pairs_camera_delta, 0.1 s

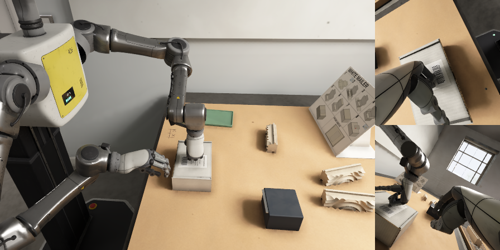R -88 154 893, 59 56 58, 80 -51 -32, 17, tips 16 34 134, 25 67 135, 7 67 135, -11 68 132. L 7 120 1123, -10 26 96, -15 -96 24, 38, tips 9 10 133, 22 -46 69, 7 -42 70, -11 -41 63. Base. Camera 805, -2 -83 -56

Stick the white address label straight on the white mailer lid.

R: position x=+0 y=+0 z=+0 grip=+1 thumb thumb_x=+0 thumb_y=+0 thumb_z=+0 index index_x=+0 index_y=-1 index_z=+0 middle middle_x=+0 middle_y=+0 middle_z=+0 ring ring_x=+0 ring_y=-1 ring_z=+0 | L: position x=+0 y=+7 z=+5 rotation rx=-0.1 ry=+0.0 rz=+0.0 grip=+1 thumb thumb_x=+0 thumb_y=+0 thumb_z=+0 middle middle_x=+0 middle_y=+0 middle_z=+1 ring ring_x=+0 ring_y=+0 ring_z=+1 | base forward=+0 left=+0 turn_left=+0.0
